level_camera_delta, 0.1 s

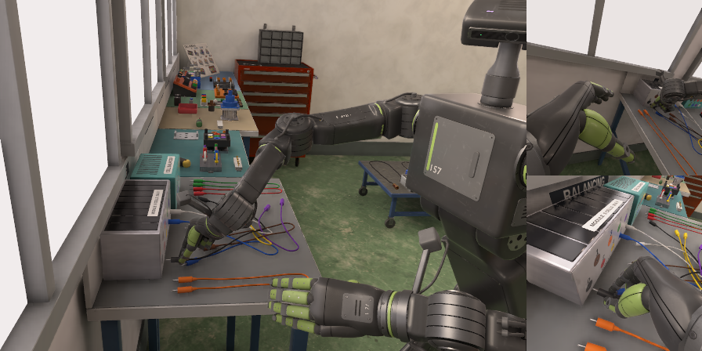R -156 558 886, -45 89 -8, -18 0 98, 2, tips 17 35 125, 16 57 126, 6 45 63, -10 43 56, -22 41 51. L 99 412 570, -30 53 79, 95 23 21, 96, tips 15 12 123, 21 -106 124, 4 -106 125, -13 -107 122, -28 -104 102. Base. Camera 602, 2 36 93, 100 -6 0

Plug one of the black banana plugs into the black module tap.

R496501502500499502498t501508497i501490497m500500500r500500500l501499501 L500500500 B500500500
